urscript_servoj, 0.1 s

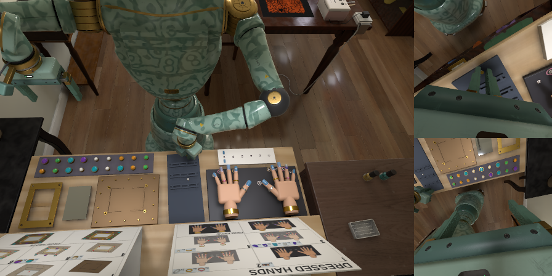R joints 123 68 -86 124 -116 136 -171, 357 -295 1142, -1 1 -100, 1 -100 -1, 110. L joints 84 21 -109 105 95 -84 70, 392 61 801, 0 0 -100, 68 73 0, 12. Torso joints 314. Base. Camera 784 75 1682, -47 7 -88, 5 100 5
servoj([2.1467, 1.1837, -1.5004, 2.1637, -2.0266, 2.3669, -2.9885]) # right
rq_move(0) # right
servoj([1.4695, 0.3736, -1.8983, 1.8293, 1.6572, -1.4703, 1.2210]) # left
rq_move(226) # left
set_torso([0.314])
set_base([0.000, 0.000, 0.0000])

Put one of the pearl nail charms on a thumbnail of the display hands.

servoj([1.4746, 0.3732, -1.8974, 1.8342, 1.6625, -1.4735, 1.2254]) # left
set_base([0.000, 0.000, 0.0003])
